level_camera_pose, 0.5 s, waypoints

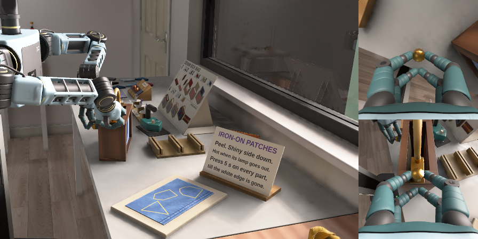R -213 451 1312, 0 66 75, 100 -2 1, 17, tips 18 -18 130, 19 16 131, -19 6 127, -19 -6 127. L -341 564 1578, 0 100 0, 71 0 -70, 18, tips 19 18 130, 19 -16 130, -19 -6 127, -19 6 127. Base. Camera 603, 1 32 95, 100 -3 0
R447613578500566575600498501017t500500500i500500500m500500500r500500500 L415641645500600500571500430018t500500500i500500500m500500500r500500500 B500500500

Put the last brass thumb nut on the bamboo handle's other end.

R447613578500567575600498501002t500513496i502482492m500493497r500507497 L415633645500600500571500430005t500500501i500502500m500492503r500508504
